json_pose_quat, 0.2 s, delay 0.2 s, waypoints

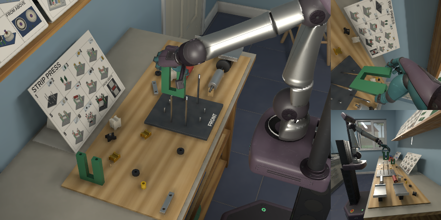R 472 5 300, 0 -60 -80, 100 0 0, 83, tips 15 -1 124, 21 96 125, 4 97 125, -12 91 122, -27 92 108. Base. Camera 15 1202 1237, 28 -70 -66, -93 -38 0
{"arm": {"position": [0.472, 0.005, 0.300], "rotation": [0.224, 0.673, 0.669, -0.223], "gripper": 0.083, "thumb": [0.015, -0.001, 0.124], "index": [0.021, 0.096, 0.125], "middle": [0.004, 0.097, 0.125], "ring": [-0.012, 0.091, 0.122], "little": [-0.027, 0.092, 0.108]}, "base": [0.000, 0.000, 0.000]}

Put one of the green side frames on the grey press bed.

{"arm": {"position": [0.459, -0.015, 0.294], "rotation": [0.223, 0.673, 0.669, -0.224], "gripper": 0.068, "thumb": [0.014, 0.016, 0.125], "index": [0.020, 0.084, 0.126], "middle": [0.004, 0.090, 0.125], "ring": [-0.012, 0.092, 0.122], "little": [-0.027, 0.093, 0.108]}}
